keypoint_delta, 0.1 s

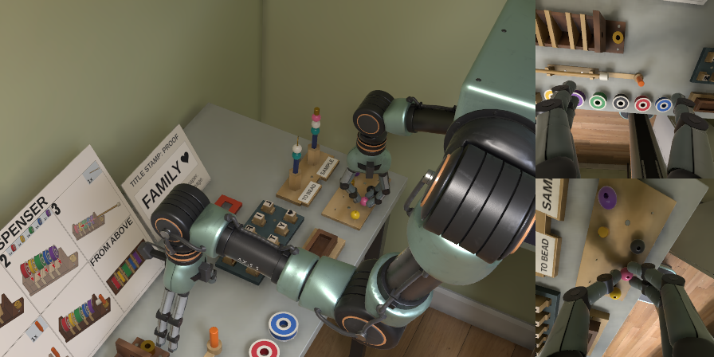R 226 1294 1222, 0 100 -1, 100 0 -5, 8, tips 0 -13 145, 12 12 146, -12 13 147. L -112 1156 831, 0 100 0, 45 0 89, 126, tips 0 75 145, 12 -74 147, -12 -74 147. Base. Camera 2127, 1 71 70, 100 -2 0

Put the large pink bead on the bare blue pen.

R496469501508500500491500501t500506498i500496498m500494498 L500500500500500500500500500 B500500500
